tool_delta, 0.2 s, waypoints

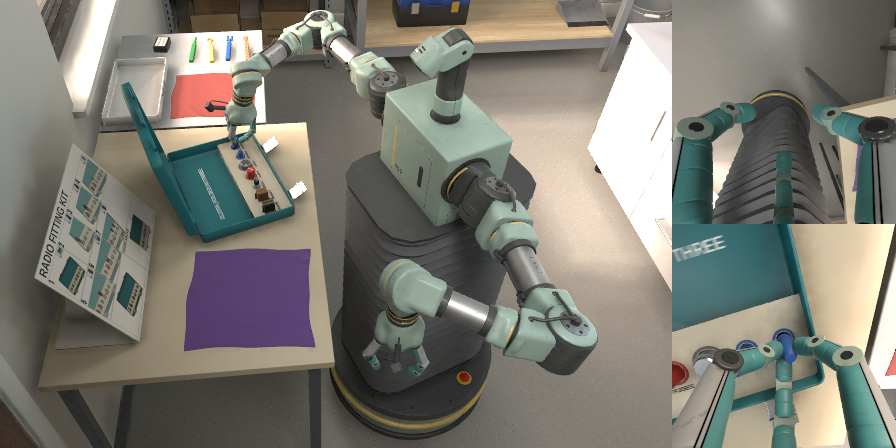R -281 1201 1467, -22 97 5, 35 3 93, 11, tips 0 -10 146, 16 9 146, -11 7 146. L 135 1085 649, 0 100 0, -94 0 -35, 64, tips 0 40 147, 34 -20 147, -34 -20 147. Base. Camera 1259, 1 73 68, 100 -2 0

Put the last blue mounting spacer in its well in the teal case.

R497502502500500500489t500512494i484490491m516492491 L500500500500500500501t500500500i500500500m500500500 B500500500
